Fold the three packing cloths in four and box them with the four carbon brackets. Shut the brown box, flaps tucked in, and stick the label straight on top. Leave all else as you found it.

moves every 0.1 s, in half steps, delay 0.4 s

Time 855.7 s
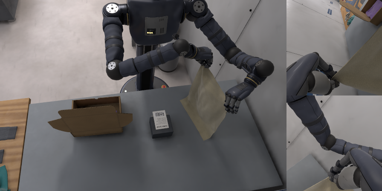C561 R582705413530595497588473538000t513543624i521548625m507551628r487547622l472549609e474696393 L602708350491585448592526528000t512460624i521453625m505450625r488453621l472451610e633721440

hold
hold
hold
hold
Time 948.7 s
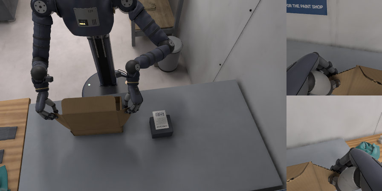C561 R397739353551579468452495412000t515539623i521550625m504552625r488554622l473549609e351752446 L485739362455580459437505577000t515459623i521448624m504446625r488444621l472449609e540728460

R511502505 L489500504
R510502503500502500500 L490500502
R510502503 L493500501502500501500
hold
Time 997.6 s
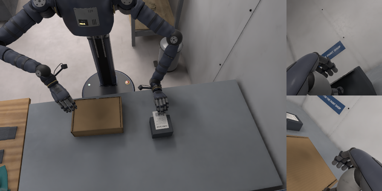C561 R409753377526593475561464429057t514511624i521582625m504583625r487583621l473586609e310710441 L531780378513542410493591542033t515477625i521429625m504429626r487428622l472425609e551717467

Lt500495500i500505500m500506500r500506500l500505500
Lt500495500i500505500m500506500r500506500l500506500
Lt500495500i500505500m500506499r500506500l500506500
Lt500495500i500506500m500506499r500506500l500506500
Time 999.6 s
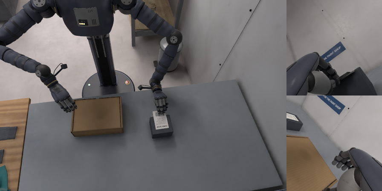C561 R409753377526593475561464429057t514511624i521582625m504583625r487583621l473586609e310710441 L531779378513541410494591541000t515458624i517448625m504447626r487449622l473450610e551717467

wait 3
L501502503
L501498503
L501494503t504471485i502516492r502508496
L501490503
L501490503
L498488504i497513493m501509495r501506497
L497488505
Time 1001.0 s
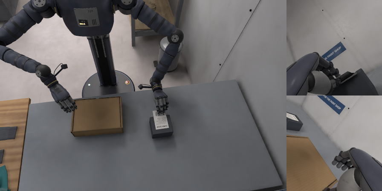C561 R410753376525593475561464429057t514511624i521582625m504583625r487583621l473586609e310710441 L531777378513542410494591541000t516458624i523449625m504448625r488452621l473450610e553715468

L498488504
L501490503
hold
hold
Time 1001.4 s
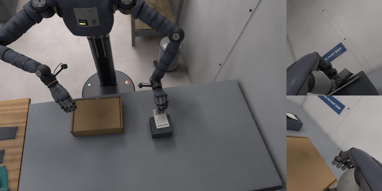C561 R410753377526593475561464429057t514511624i521582625m504583625r487583621l473586609e310710441 L531774379513542410493591542000t516457623i520447625m505449625r488454620l473450610e554714470

hold
L497490501
L497478505
L496466507t502473486i499518491m500509495r500501500e513476511
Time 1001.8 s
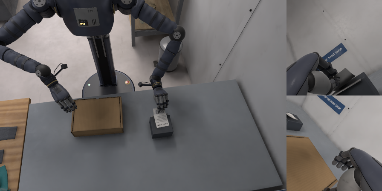C561 R409753377526593475561464429057t514511624i521582625m504583625r487583621l473586609e310710441 L531772380513542410493591542000t516457623i520447625m504449625r488454620l473450610e555712470

L495456511e515468514
L489448513
L481444515i496514493r500501500
L465450516
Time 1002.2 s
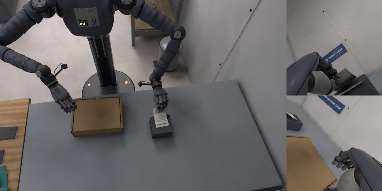C561 R409753376525593475561464429057t514511624i521582625m504583625r487583621l473586609e310710441 L531770380513542410493591542000t516457623i520447625m504449625r488454620l473450610e555711471

L453458515
L445470513i500519491r501501500
L440476513499502497500
L438482514
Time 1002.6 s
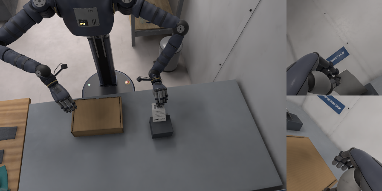C561 R409753376525593475561464429057t514511624i521582625m504583625r487583621l473586609e310710441 L528760383513542410493591542000t516457623i523448625m503448626r488455620l473450610e559705476

L438484514e490506475
L438484512
L435484510t501474487i498518492r500501499
L436488509501500498500
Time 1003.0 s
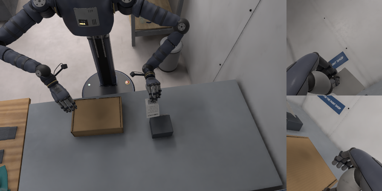C561 R409753377525593475561464429057t514511624i521582625m504583625r487583621l473586609e310710441 L517753386513542410494591542000t516456623i521447625m503448625r489456620l473450610e559704476

L436492509501502498500
L435494506t503475487i502520490e474520458
L434496503e469522454
L433498501500502500500e466524456
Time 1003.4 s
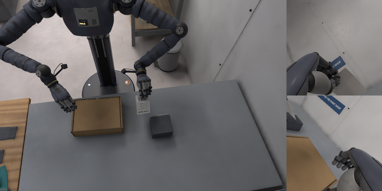C561 R409753377525593475561464429057t514511624i521582625m504583625r487583621l473586609e310710441 L504749389513542410495591542000t515457623i521447625m503448625r489456620l473450610e556707471

L434500499499504502500e464526460
L434500499e459528460
R499500502 L433502501e457532461
L433502501500502500500e454528462
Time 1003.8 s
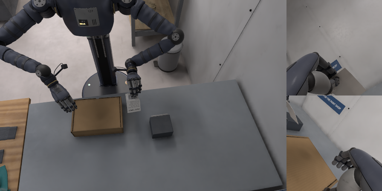C561 R410753377525593475561464429057t514511624i521582625m504583625r487583621l473586609e310710441 L490748390513542410496591542000t515456623i519447625m503448625r489457619l473450610e551711462

R500500500 L436502500e455526465
L436502500500502500500e453526468
R500500500 L434502499502504501500e452536479
L434502499e453542486
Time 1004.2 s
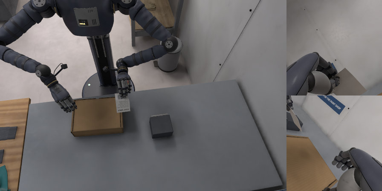C561 R409753377525593475561464429057t514511624i521582625m504583625r487583621l473586609e310710441 L476748390511542410496591542000t515457623i520447625m503448625r489457619l473450610e542717454

L436504500e451542487
L436506498e447546494
L437506496e446544496
L442508496e448532492
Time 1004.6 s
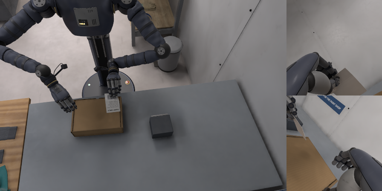C561 R409753377525593475561464429057t514511624i521582625m504583625r487583621l473586609e310710441 L463748390510542410496591542000t515457623i520447625m503448625r489457619l473450610e532724448

L449506495e452520488
L462506497e462514491
L474504498e475508492
L489502499
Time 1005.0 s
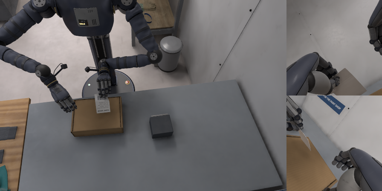C561 R409753377525593475561464429057t514511624i521582625m504583625r487583621l473586609e310710441 L448750389509543410496590543000t515457623i520447625m503448625r489457619l473450610e522733446

L497500501
hold
Lt501475488i499519491r500499500
L498500499
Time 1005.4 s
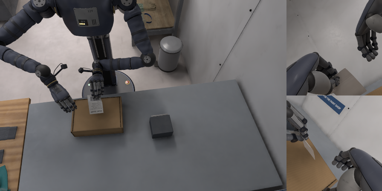C561 R409753377526593475561464429057t514511624i521582625m504583625r487583621l473586609e310710441 L439751388509543410496590542000t515457623i520447625m503448625r489457619l473450610e513737444

L499502497
L501504494498502499500i497517491m502511494
L503508488499502497500
L503510484499502497500t501474487i496516492r500499500
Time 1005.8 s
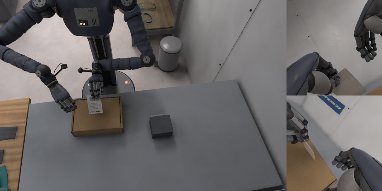C561 R409753377525593475561464429057t514511624i521582625m504583625r487583621l473586609e310710441 L439751388509543410496590542000t515457623i521447625m503448625r489457619l473450610e513737444

L503510481502504496500i495514493
L503512479502504496500
L504512478500504496500
L502514479500504496500t507475487i502518491m501513492r499499500
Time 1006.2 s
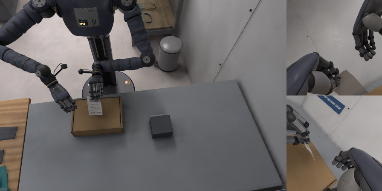C561 R409753377526593475561464429057t514511624i521582625m504583625r487583621l473586609e310710441 L439752387508542410498591542000t515458624i525449625m503447626r489456619l473450610e513737444

L501512480500504496500
L501510485502504496500
L502508487t505475488i499517492m504510495e501490494
L502504492501502498500
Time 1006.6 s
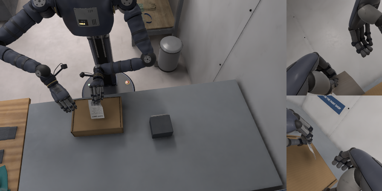C561 R409753377526593475561464429057t514511624i521582625m504583625r487583621l473586609e310710441 L439755382507542409502591542000t511457623i517448624m503447626r489455619l473450610e514736443

L500502496
Lt505475488m501512493
hold
hold
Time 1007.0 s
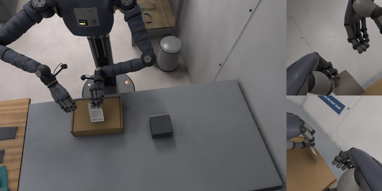C561 R409753377525593475561464429057t514511624i521582625m504583625r487583621l473586609e310710441 L439757379506543410504590543000t513457623i520448625m503448625r488454619l473450610e515734443

L499500502498498504500t507475488i501518491
L499500502499496506500
L497500501498496508500
L497502501498496508500i498516493m500513493
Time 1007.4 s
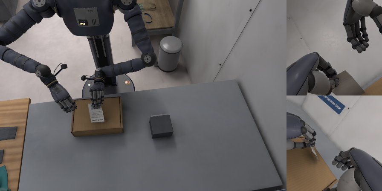C561 R409753377526593475561464429057t514511624i521582625m504583625r487583621l473586609e310710441 L440757378506543410505590543000t512457623i518448625m505448626r488454619l473450610e515734442

L499502502498496508500
L499502502501496507500
L499502502501496507500t508474488i502519490m503509495
L497502501498496508500
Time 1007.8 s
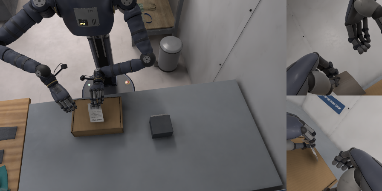C561 R409753377526593475561464429057t514511624i521582625m504583625r487583621l473586609e310710441 L439757378506542409500591542000t514458623i522449625m505447626r488454619l473450610e513735443

hold
Li500517492m502510494
hold
hold
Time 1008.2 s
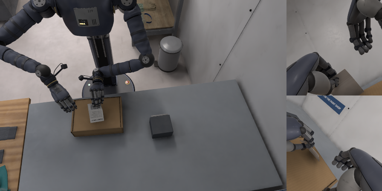C561 R409753377526593475561464429057t514511624i521582625m504583625r487583621l473586609e310710441 L439758379506542410494591542000t513458623i519448625m502449625r488454619l473450610e512737443

R503500499499496502500t501508500i500492500m500492500r500492500l500491500 Lt506475488i500518491m501512493
R504500495500494504500t501512500i500488500m500488500r500488500l500487500
R506500492502490505500t500512500i500488500m500488500r500488500l499488500 L500502500
R509500491501486507500t500511500m500490500r500490500l499495500 L500504500
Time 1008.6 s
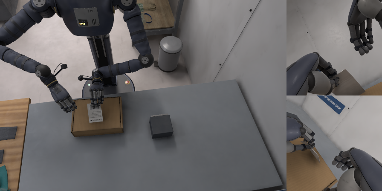C561 R409753377526593475561464429057t514511624i521582625m504583625r487583621l473586609e310710441 L439758379506542409492591541000t514457623i519448625m504448625r488454619l473450610e511738444

R511502487500484509500t500503500i500495500m500495500r500495500l500495500 L502506501i497516492
R511502487502482510500t500504500i500496500m500496500r500496500l500496500 L501506503
R511502487504480511500t500502499i500498500m500499500 L500506504
R511502487504480511500t501510498i500495499m500498500r500499500 L498506504t504474487i494513493
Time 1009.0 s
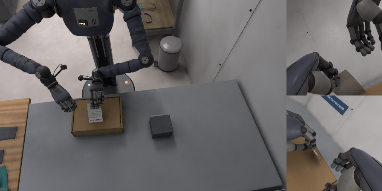C561 R410754375524594477566467433034t515522625i521570625m504571625r487571621l472573609e311708439 L439758379506542409492591541000t515457623i522448625m505448625r488454619l473450610e511738444

R511502487504480511500t500503499i500498500m500499500 L500506504
R511502487504480511500t500507498i500496499m500498499 L499506506
R513504486505482512500t499496501i500502500m500501500 L501508507i498518492
R515504487505482512500m500501500 L499508506
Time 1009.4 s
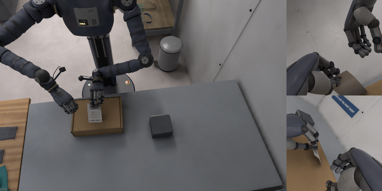C561 R412754373520596481577473442024t515527624i521566625m504566625r487566621l472569609e314703434 L439760379506542409492591541000t517458624i526449625m505448625r488454619l473450610e511738444

R515504487504480511500m500501501 L499508506i499520491
R515506487505480509500 L499508506
R517508488505480509500 L499508506
R521508488505480509500 L499510506
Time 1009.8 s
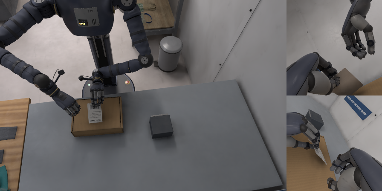C561 R414755371515598486585480451017t515532623i521563625m504565624r487566621l472569609e319698429 L438761380506542409492591541000t515457623i520447625m505449625r488454619l473450610e510739445

R528512489505480509500 L501512507t503475488i497518491
R532514489505480509500 L500512509e496502498
R537516492505482507500 L500514509
R539516492505484504500 L499514506
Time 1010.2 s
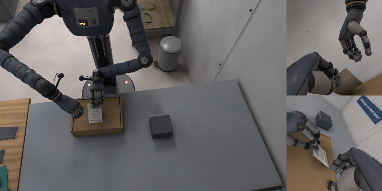C561 R417756368509599491593488464023t515528624i521566625m504566625r487566621l472569609e326698424 L438763382506542409492591541000t517457623i522448625m505449625r488454619l473450610e510740446

R540516495505488504500 L499514506
R538516499503490504500e546502483 L497512505
R539516501503492504500 L497512505
R538516501501494503500 L500510504
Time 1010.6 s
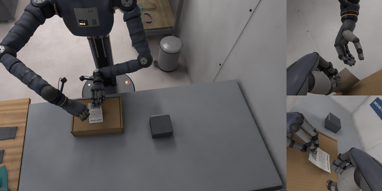C561 R424759366504600496597495477023t515528624i521566625m504566625r487566621l472569609e336701418 L438765383506542409492591541000t517457623i522447625m505449625r488454619l473450610e509741446

R538516501501496503500 L500508504
R533512501 L501508503
R526510502500498500500
R515506501500498500500 L499504502
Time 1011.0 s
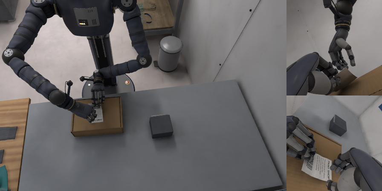C561 R433763366501600500599499486023t515528624i521566625m504566625r487566621l472569609e346702415 L438768385506542409492591541000t517457623i522447625m505449625r488454619l473450610e508742447

R506504501500498500500 L499502502
R502500501
hold
Lt502475488m500510494
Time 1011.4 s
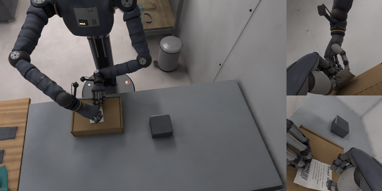C561 R440766366500600500599500488023t515528624i521566625m504566625r487566621l472569609e353704413 L438770385506542409492591541000t517457623i522447625m505449625r488454619l473450610e508743447

Lt501478490i498516492m500509495r500500501
R500500500 L502500501501500498500t500484494i498513494m500507497r500499501
L502500501502500496500t500488495i499511495m501505497
L502498501500500496500t500490496i499509496
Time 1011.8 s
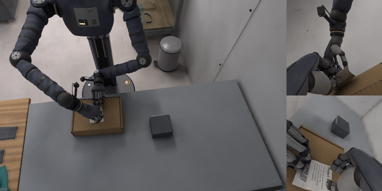C561 R440766366500600500599500489023t515528624i521566625m504566625r487566621l472569609e354704413 L438770385506542409492591541000t517457623i522447625m505449625r488454619l473450610e508743448

L503498499500500496500t500491497m501504498
L503500499501502494500t500492497i499507497m501503498
L502500501501502494500t499493498i499506498r500499501
hold
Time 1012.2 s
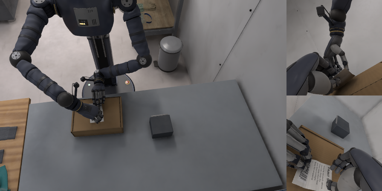C561 R440766366500600500599500489023t515528624i521566625m504566625r487566621l472569609e354704413 L438770385507542410494591542000t516458624i521448625m503449625r488453620l473450610e508743448

Lt499494498
Lm500503499
L498500499
Li500505498
